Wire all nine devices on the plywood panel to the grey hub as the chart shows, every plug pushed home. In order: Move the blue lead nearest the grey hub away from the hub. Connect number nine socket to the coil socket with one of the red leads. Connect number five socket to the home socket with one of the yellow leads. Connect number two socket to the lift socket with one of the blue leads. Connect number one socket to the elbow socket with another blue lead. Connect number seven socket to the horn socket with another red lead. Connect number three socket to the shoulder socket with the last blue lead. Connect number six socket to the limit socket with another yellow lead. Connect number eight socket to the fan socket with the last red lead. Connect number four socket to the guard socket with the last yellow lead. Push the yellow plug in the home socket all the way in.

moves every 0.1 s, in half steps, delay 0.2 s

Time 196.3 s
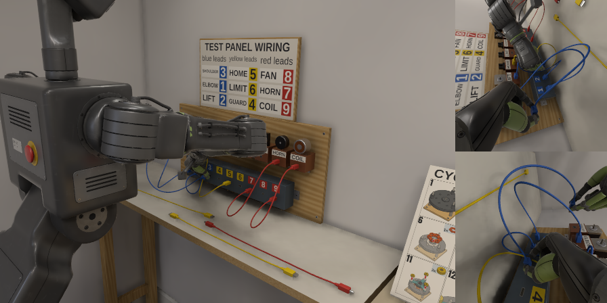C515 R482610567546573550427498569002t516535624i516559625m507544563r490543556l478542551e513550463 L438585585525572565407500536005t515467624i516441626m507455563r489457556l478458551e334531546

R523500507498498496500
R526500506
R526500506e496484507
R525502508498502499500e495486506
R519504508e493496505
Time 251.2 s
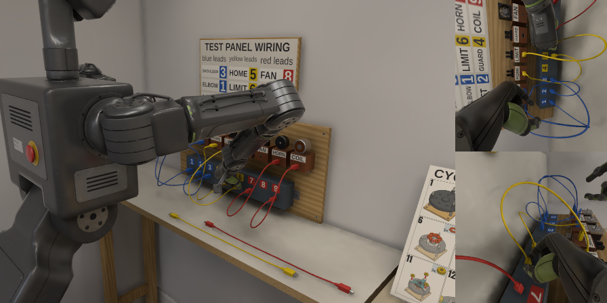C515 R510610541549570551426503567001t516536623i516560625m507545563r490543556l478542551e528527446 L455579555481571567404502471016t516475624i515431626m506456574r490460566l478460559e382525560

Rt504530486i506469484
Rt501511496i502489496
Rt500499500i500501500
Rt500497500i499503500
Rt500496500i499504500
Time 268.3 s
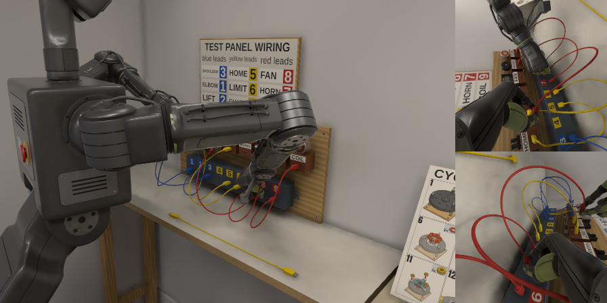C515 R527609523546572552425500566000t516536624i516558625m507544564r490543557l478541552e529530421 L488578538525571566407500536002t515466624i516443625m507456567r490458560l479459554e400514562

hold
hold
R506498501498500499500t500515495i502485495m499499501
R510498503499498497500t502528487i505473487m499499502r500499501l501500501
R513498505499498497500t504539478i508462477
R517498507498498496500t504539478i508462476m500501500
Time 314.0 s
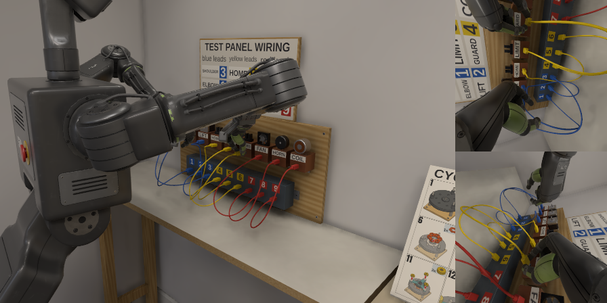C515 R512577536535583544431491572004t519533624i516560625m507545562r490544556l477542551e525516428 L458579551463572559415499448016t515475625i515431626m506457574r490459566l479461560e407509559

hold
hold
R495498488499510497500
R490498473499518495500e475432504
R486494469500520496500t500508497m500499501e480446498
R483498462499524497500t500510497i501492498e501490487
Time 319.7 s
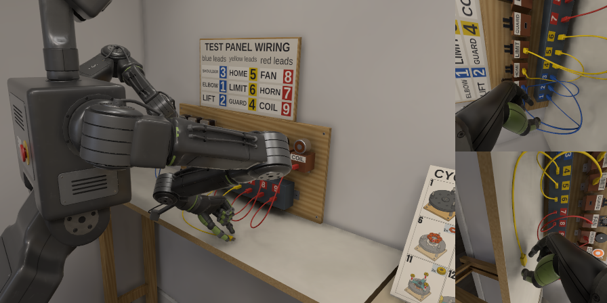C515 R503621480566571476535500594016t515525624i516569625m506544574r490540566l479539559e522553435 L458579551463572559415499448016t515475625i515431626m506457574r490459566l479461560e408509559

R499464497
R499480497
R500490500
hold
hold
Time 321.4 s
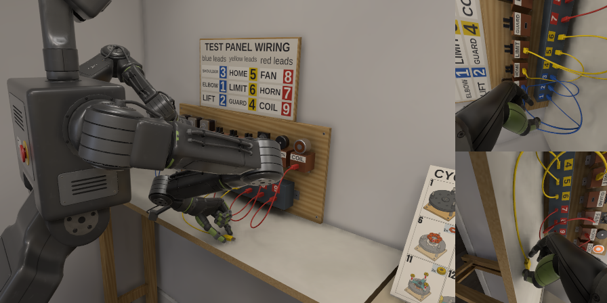C515 R501624482565571471543497590016t513525624i515568625m506544574r490540566l479539559e518557438 L458579551463572559415499448016t515475625i515431626m506457574r490459566l479461560e407509559

Rt503512497i502489497m500500497r500500497l501500497
R500500496t503516496i502484496m500500497r500500497l501501497
R499498495t503513496i502486496m500500497r500500497l501501498
R499496495m500500497r500500497l501501498
Rt501508498i501492498m500500497r500500497l500500498
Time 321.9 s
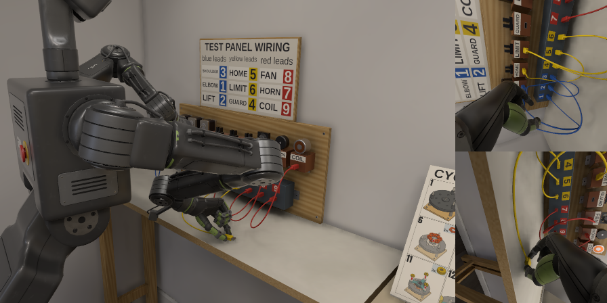C515 R501624482565571471543497590003t514534622i516562623m506544571r490540563l479539557e519557438 L458579551463572559415499448016t515475625i515431626m506457574r490459566l479461560e408509559

Rt500503500i500497500m500500497r500500497l500500498
Rt500501500i500498500m500500497l500500498
Rt501503499i501496499m500500497r500501497l500501498
Rt501504499m500501498
R499494497m500501498l500501499
R498476496i500496499r500501499
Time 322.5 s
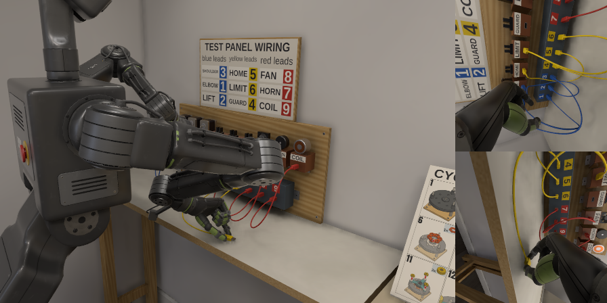C515 R501624482564571471543498590004t515534623i516562624m507544565r490541558l479540553e519557438 L458579551463572559415499448016t515475625i515431626m506457574r490459566l479461560e407509559

R497454494e509472501
R495436488500492500500t500504499e517454494
R496426486500480500500e525442480
R507418500500470500500e531426467
R517418514500466500500e531416458
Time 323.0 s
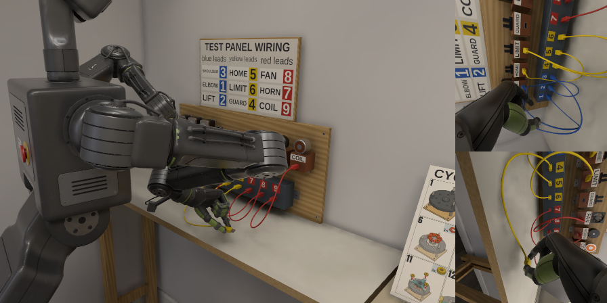C515 R500615481565571473541498591004t515534623i516561624m507545563r490542557l478541552e521552437 L458579551463572559415499448016t515475625i515431626m506457574r490459566l479461560e407509559

R517422523502464501500t500506499i501494499r499501499e523418453
R511426529502462501500t500508498i501492498
R508432535500462500500t501509497i502490497l500500499
R508438539500462500500t501511496i502489496
R505444547502462501500t502512496i502487496
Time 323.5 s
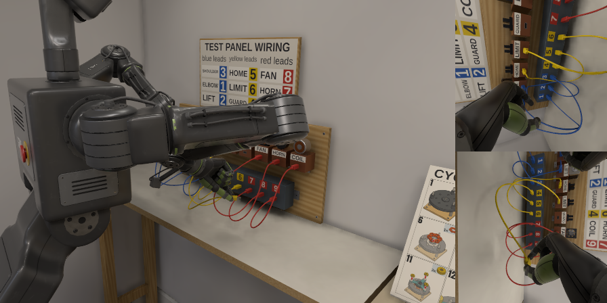C515 R504594486570571496509497600003t514534623i516561625m507545563r490543556l478541552e528530426 L458579551463572559415499448016t515475625i515431626m506457574r490459566l479461560e407509559

R505450556501462503500t502513496e501456466
R505456563501462503500i502486495e497462477
R505462567502462501500t502514496e496472486
R507472571502462501500e495480497
R511482573502462501500
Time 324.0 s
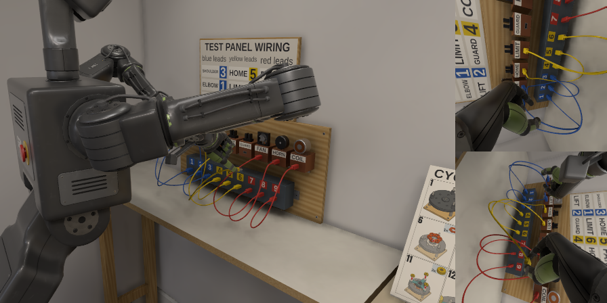C515 R505579502567571521473497596003t514535623i516561625m507545563r489543556l478541551e529517416 L458579551463572559415499448016t515475625i515431626m506457574r490459566l479461560e408509559

R513496574502462501500
R515506574501462503500
R517510570501466503500
R515510562502470501500
R509508540502478501500
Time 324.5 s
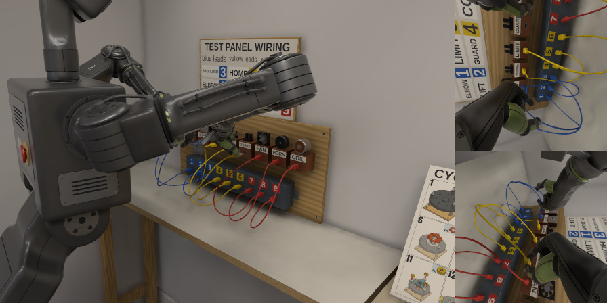C515 R508575523555572543441497580003t514535623i516560624m507545563r489543556l478541551e527513419 L458579551463572559415499448016t515475625i515431626m506457574r490459566l479461560e407509559

R507504520502488501500
R503500506t502512496i502489496m500500499
Rt501507498i500494498
Rt501505499i500495499
Rm500500501
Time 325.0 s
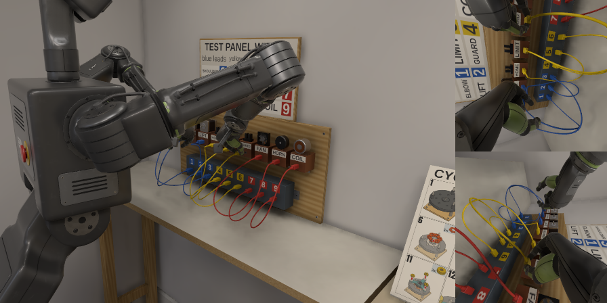C515 R510577534546571553428496569003t514535623i516560625m507545563r489543556l478541551e522508427 L458579551463572559415499448016t515475625i515431626m506457574r490459566l479461560e407509559

Rl501500501
Rt501506498i501493498
hold
hold
hold
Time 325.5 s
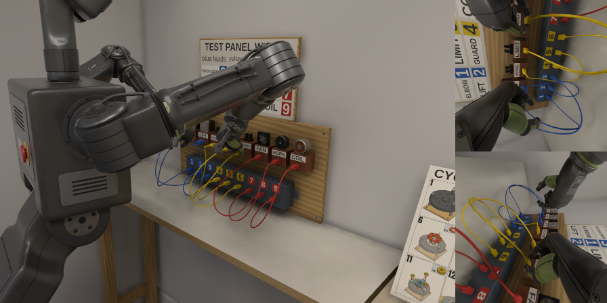C515 R510577534546571553428496569003t514534624i516561625m507545563r489543556l478541551e523509427 L458579551463572559415499448016t515475625i515431626m506457574r490459566l479461560e407509559

hold
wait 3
R497504501494496503500
R502502504491494504500
R507494508495496501500t501508498i501492498
R505498507t501507498i501493498
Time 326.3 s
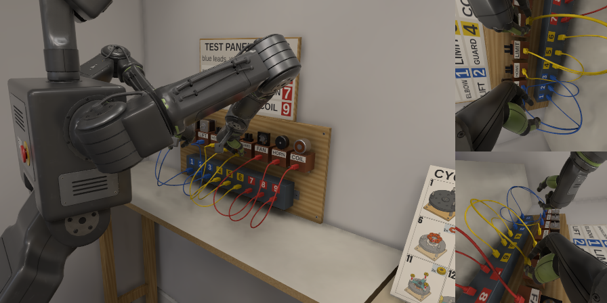C515 R510578534544574551426497568003t514534624i516561625m507545563r489543556l478541551e520506429 L458579551463572559415499448016t515475625i515431626m506457574r490459566l479461560e407509559

R503502506
R503502506
R505500503
R506498501
Rt500508498i501492498
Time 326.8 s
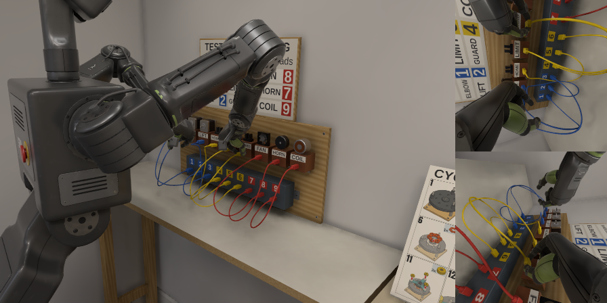C515 R511578537543575551426497567003t515534624i516561625m507545563r489543556l478541551e514499435 L458579551463572559415499448016t515475625i515431626m506457574r490459566l479461560e407509559

Rt500510497i501490497
Rt501512496i502488496
Rt500513496i502486495
Rt501514496i503485495
Rt501515495i503484494m500500499l500500499
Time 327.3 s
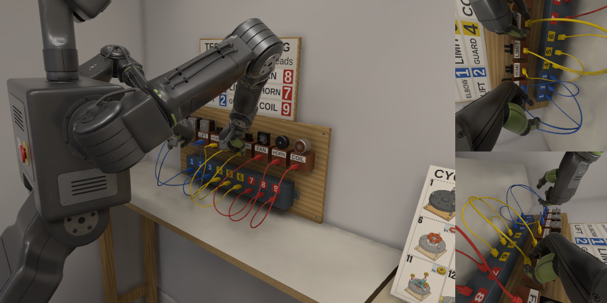C515 R512578537543575551426497567003t515535623i516561625m507545563r489543556l478541551e513499436 L458579551463572559415499448016t515475625i515431626m506457574r490459566l479461560e407509559

hold
hold
R506498501497500501500t502526489i503475489m500500501r500500501l500500501
R511498504496500500500t504538480i506464479
R512498507497498498500t505538479i506463478e472484525
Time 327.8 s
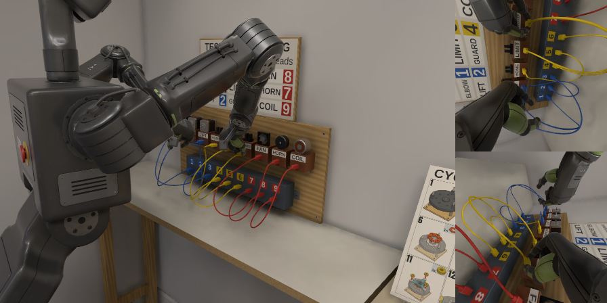C515 R512578537543575550426497567002t515535624i517560625m507545562r489543556l478541551e513499436 L458579551463572559415499448016t515475625i515431626m506457574r490459566l479461560e407509559

R515500506498498496500r500500499l501500500e482494520
R521500508498500496500m500500499e487498515
R523500509498500496500e490502513
R524500507
R524502507
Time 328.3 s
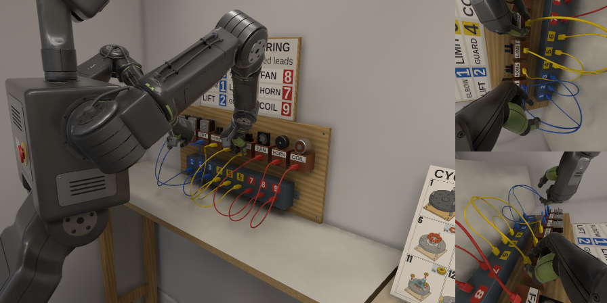C515 R513578538542577549424500565001t516536623i516560625m507545563r490543556l478542551e507495441 L458578551463572559415499448016t515475625i515431626m506457574r490459566l479461560e407509559

R523504509
R517506510
R517500510e501508505
R520496509e502506504
R519500507e504506500
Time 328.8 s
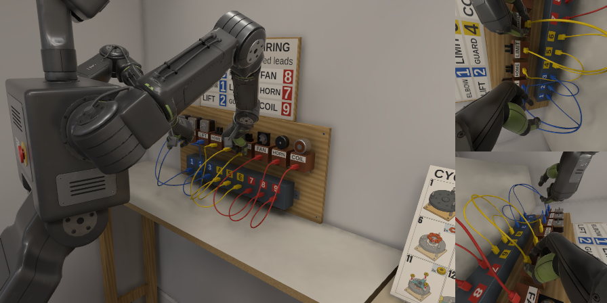C515 R513578539542577549424501564000t517537623i516561625m507545562r490543556l478542551e506495442 L457578551463572559415499448016t515475625i515431626m506457574r490459566l479461560e407509559

R516502505e508508498
R509502501e514508492
R501500498503504499500e516508488
R501498498
R503498499502502501500
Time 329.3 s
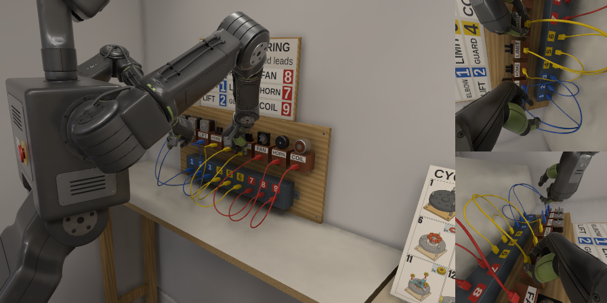C515 R513578539543576548424501565001t517537623i516561625m507545562r490543556l478542551e508495441 L458578551463572559415499448016t515475625i515431626m506457574r490459566l479461560e408509559

R503498499
hold
Rt504528487i506470486
Rt501510497i502489497
Rt500499500i500501500
Rt500497500i500503500
Rt500496500i500505500
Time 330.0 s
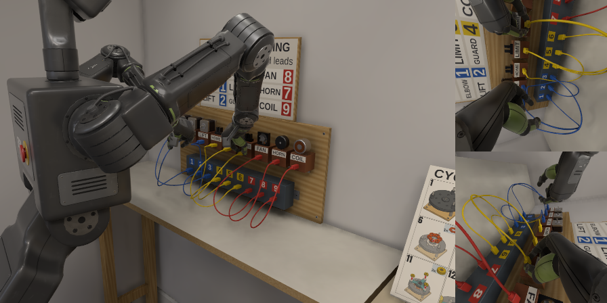C515 R513578539542576549425500566001t516536623i515561625m507545562r490543556l478542551e509496440 L458579551463572559415499448016t515475625i515431626m506457574r490459566l479461560e408509559

Rt499490500i499507500m500499505r500499502l500499501
Rt499491501m500499506r500498506l501498505
Rt499494501i499501500m500500506r500499504l500499504
R497492494m499500506r500500503l500499503
R486472480i500498500m500500502r500500502l500500502
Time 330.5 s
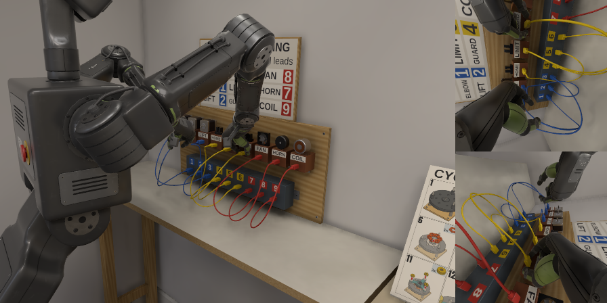C515 R514578539543576549425500566014t515527624i515570625m507544567r490541559l478540553e509496440 L458579551463572559415499448016t515475625i515431626m506457574r490459566l479461560e408509559

R473454466500502500500m500500502 L504496498500502500500
R470462455501510498500m500500502r500500502l501500502 L514490499500516500500
R474482453501518498500r500500502 L526486499500530500500
R479496456501522498500m500500502r500500502l500500502 L532486500502536501500
R482502459501522498500m500500502r500500502l500500502 L535486504502536501500
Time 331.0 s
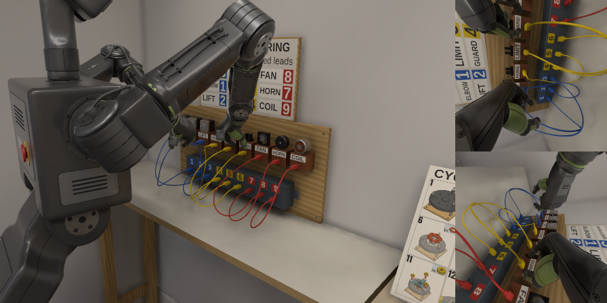C515 R509571533545576547427500568016t515525624i515569625m507543572r490541563l478540557e509490433 L460578551466572560412499452016t515475625i515431626m506457574r490459566l479461560e406509560

R483504462501522498500 L532486505500536500500
R482504464501522498500r500499501 L529486505501538498500
R482506464501522498500 L527488506501538498500
R484506468502524497500 L525490505500538500500e449524512
R486506469502524497500 L522492506500538500500
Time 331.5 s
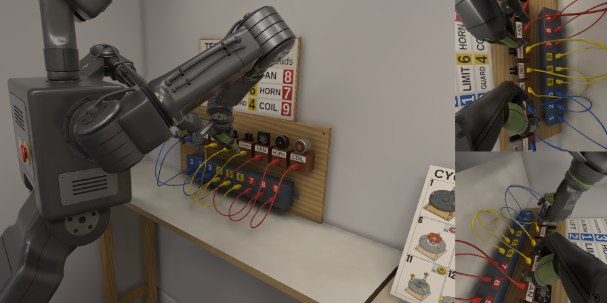C515 R505572522555575538443500582016t515525624i515568625m507543574r490541566l478539560e517495424 L470575553489572569401499485016t515475625i515431626m506457574r490459566l479461560e397509561

R487506470499522497500 L519496507500538500500
R491506472499524497500 L516496505500538500500
R491506472502524497500 L514498504501538498500
R490506473502524497500 L512498503501538498500e454530504
R492508474501524498500e499516522 L510498503500538500500
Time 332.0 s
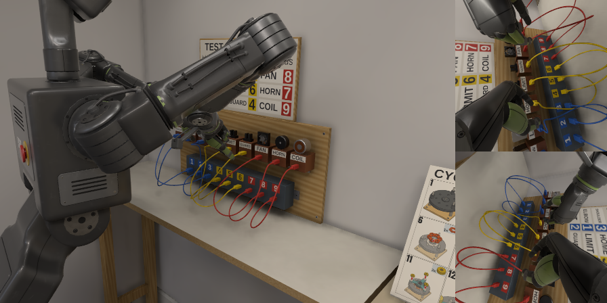C515 R502574513564573525464501593016t515525624i515568625m507543574r490540566l478539560e518497426 L477573555514571569402499522016t515475625i515431626m506457574r490459566l479461560e384514563

R492508474501524498500e506528522 L509500505499538502500
R491506476501524498500e508534523 L510498506500536500500e473514498
R493506480501522498500e505534524 L510496503500534500500e477520500
R492506482499520497500e498522524 L507498504500530500500e485514498
R495502485499514497500 L505496503501522498500e491506499
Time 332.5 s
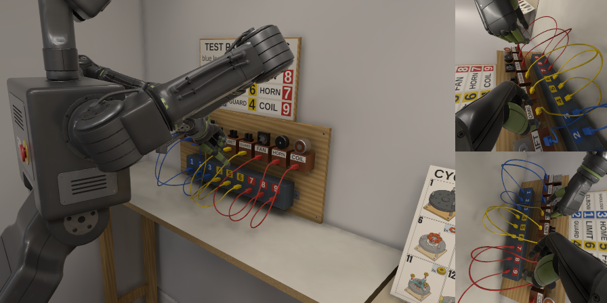C515 R499576506569572510486499599016t515525624i515568625m507543574r490540566l478539560e518503431 L481573557537571559416499554016t515475625i515431626m506457574r490459566l479461560e374519563

R496500491501508498500 L503496499501512498500
hold
hold
hold
hold
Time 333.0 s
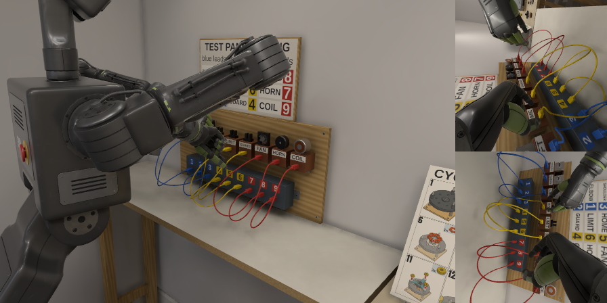C515 R498578504571571503497499600016t515525624i515568625m507543574r490540566l478539560e517506435 L482573558548571552426500568016t515475625i515431626m506457574r490459566l479461560e371521563

R499498497
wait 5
L508508507496502502500
L517518514494504503500
L521524516494504503500e527512506
L517522514494504503500e522518506
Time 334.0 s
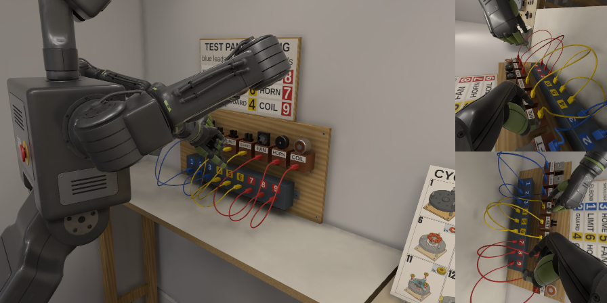C515 R498578503571571503497499600016t515525624i515568625m507543574r490540566l478539560e517506435 L483574558547572551427500568016t515475625i515431626m506457574r490459566l479461560e372520563

L509512508496502502500e514512504
hold
L499496497
hold
Lt500494500i500506500
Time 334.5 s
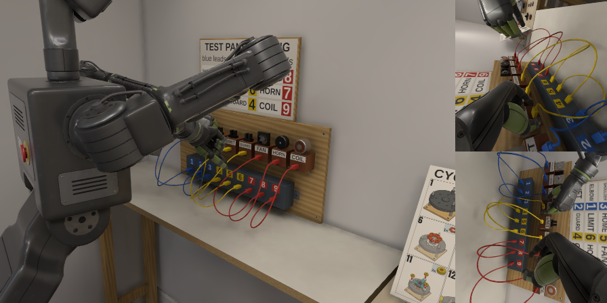C515 R498578504571571503497499600016t515525624i515568625m507543574r490540566l478539560e517506435 L487579562547575547428501570016t515475625i515431626m506457574r490459566l479461560e377523564

hold
Lt500494500i501506500
Lt500494500i501506500
Lt500495500i501506500
Lt500499500i500506500
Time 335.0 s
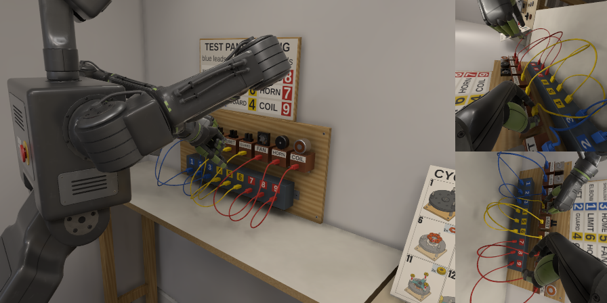C515 R498578504571571503497499600016t515525624i515568625m507543574r490540566l478539560e517506435 L487579562547575547428501570008t515469625i515437626m506457574r490459566l479461560e377523564

Lt501493498i501507498m500500499l500500499
Lt501486495i502513495m500500497r500500497l500500498
Lt502480493i503517493l501500497
Lm500500497r500500497
Li503518493m500500497r500500497l501499497
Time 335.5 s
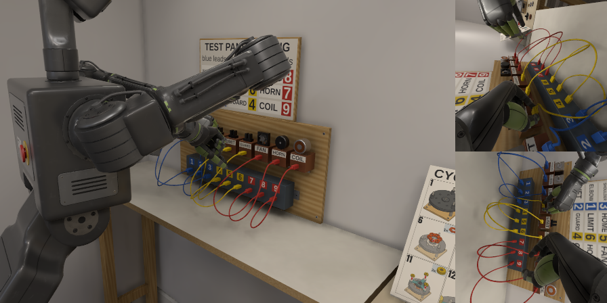C515 R498578504571571503497499600016t515525624i515568625m507543574r490540566l478539560e517506435 L487579562547575547428501570003t515467625i516441626m506457573r490459565l479461559e377523564

Lm500500497
Lm500500497r500500497l500500498
Lm500500497r500500497l500500498
hold
Lm500500497r500499497l500499498
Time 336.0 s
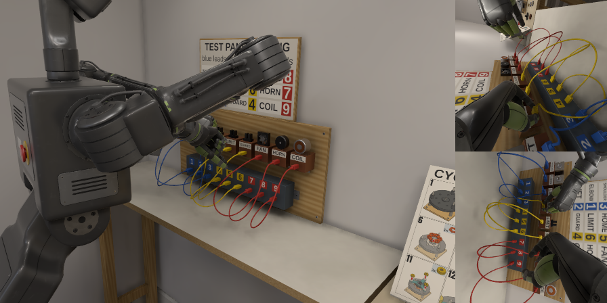C515 R498578504571571503497499600016t515525624i515568625m507543574r490540566l478539560e517506435 L487579562547575547428501570003t515466625i517441626m506456568r490459560l479460555e377523564

hold
L499498495
Lm500499498r499499499l500499499
hold
hold
L497500494505498496500t503471488i504528487r500499500
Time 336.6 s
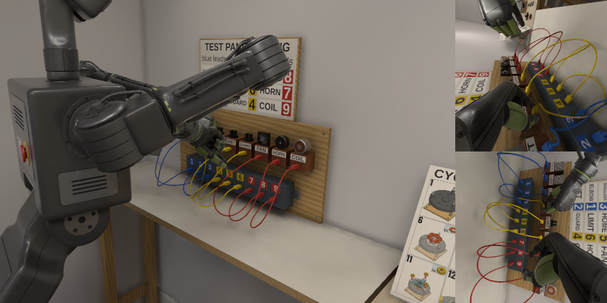C515 R498578504571571503497499600016t515525624i515568625m507543574r490540566l478539560e517506435 L487579562547575547428501570003t515466625i517441626m506456564r490458557l479459552e376523564

L497500494508496493500t506459478i508539476m500500501
L499500497507498495500t507458477i508540475
L502498501504502500500t507458477m500499500
L502498504503502502500
L503498506503502502500m500500499r500499499
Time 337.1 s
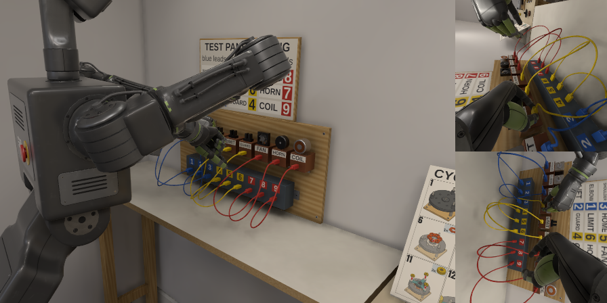C515 R498578504571571503497499600016t515525624i515568625m507543574r490540566l478539560e517506435 L487580562548571551427500569002t515465624i516441626m506455564r490457557l478459551e376524564

L504500509503502502500
L505500512503502502500
L504500514
L503500515t505461478l500499500
L508502514
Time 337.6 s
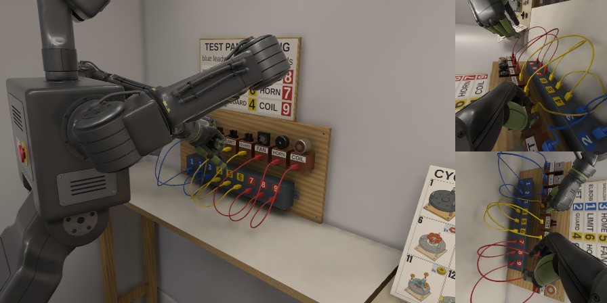C515 R498578503571571503497499600016t515525624i515568625m507543574r490540566l478539560e517506435 L487580562548571551429497571002t516464624i516440626m506455563r490457556l478459551e377523564

L512504511
L512500511
L513496514
L511498513
L507500511
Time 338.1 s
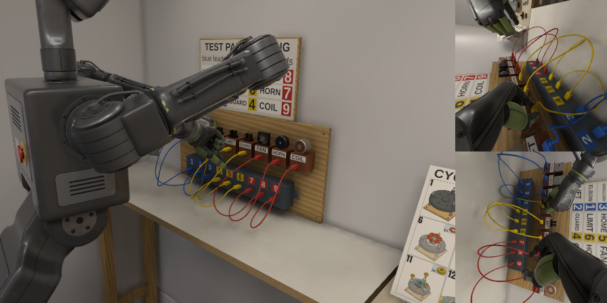C515 R498577503571571503497499600016t515525624i515568625m507543574r490540566l478539560e517506435 L487580563548571551430497571001t516463624i516440626m506455563r490457556l478458551e377523564

L503500502501498498500t503462479i509542474e498492499
L502498497499496497500e498496499
L502496497i509543473
L502496497
hold
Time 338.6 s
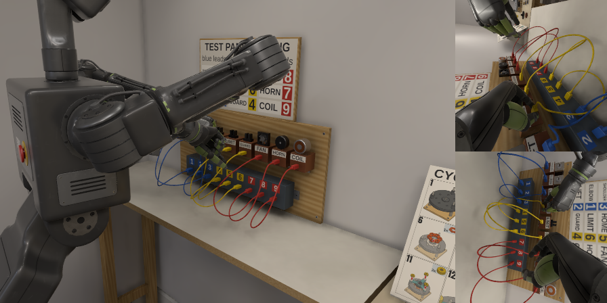C515 R498578504571571503497499600016t515525624i515568625m507543574r490540566l478539560e517506435 L487579563548571551429498570001t516464624i516440626m506455563r490457556l478458551e377522564

hold
Lt502479492i504524490
Lt500499500i500501500
Lt500502500i499498500
Lt500503500i499496500
Lt500509499i500491499m500500502r500501502l500501501
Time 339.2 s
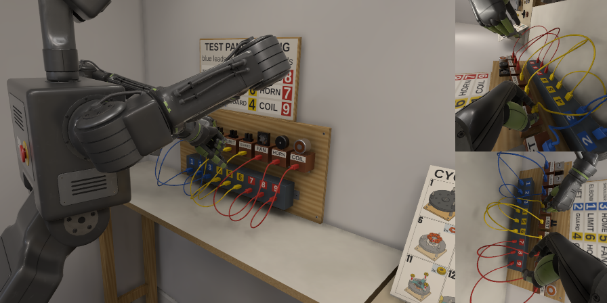C515 R498578504571571503497499600016t515525624i515568625m507543574r490540566l478539560e518506435 L487579562548571551428498570004t516466625i516439626m506455563r490457556l478458551e377522564

Lt499510499i499491499m500503504r500502506l501502505
Lt499506500i499496500m500500505r500501504l500501503
Lm500500506r500503504l501501505
L495492493i500502500m500500506r500502504l501501504
L487480483m500500502r500501505
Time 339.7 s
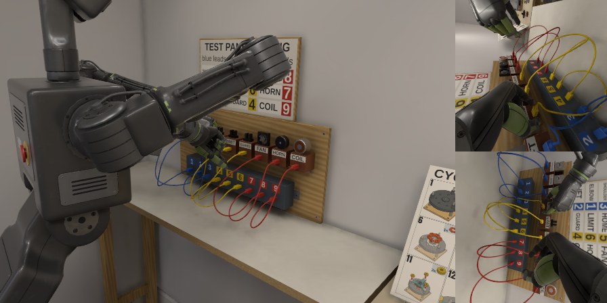C515 R498578504571571503497499600016t515525624i515568625m507543574r490540566l478539560e517506435 L487579563548571551428498570018t515476624i515430626m506456567r490458561l478459555e377522564

L481472477t500499500m500500502
L481470477m500500502l500500501
L485476482
Lm500500502
hold
